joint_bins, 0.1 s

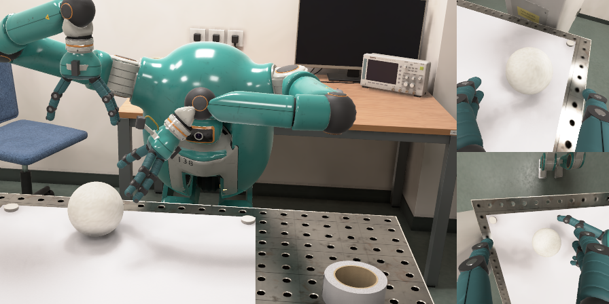R joints 132 85 -66 112 118 -108 -28, 428 -243 240, 1 0 -100, 0 100 0, 126, tips 0 -75 146, 12 74 147, -12 74 147. L joints 116 46 -71 109 -102 51 -65, 501 -131 121, 24 -66 -71, -93 -36 2, 126, tips 0 87 138, 12 -86 139, -12 -86 139. Torso joints 349. Camera 1735 156 649, -94 -5 -34, -6 100 4

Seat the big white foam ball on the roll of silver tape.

128 128 128 128 128 128 128 255 128 128 128 128 128 128 128 128 128 127 122 126 120 127 126 125 255 128 122 132 128 135 132 128 135 132 128
